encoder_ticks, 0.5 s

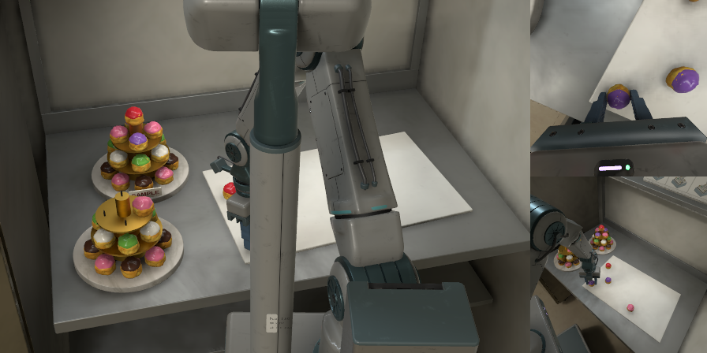R joints -15 37 14 119 -21 31 -10, 441 174 26, -5 -8 -100, 82 -57 0, 40. Torso joints 537. Camera -719 163 1068, 79 0 -61, 0 -100 1
1881,2470,2203,3402,1804,2400,1934,40,537

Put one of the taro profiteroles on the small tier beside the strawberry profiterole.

1882,2468,2203,3404,1805,2400,1934,30,537
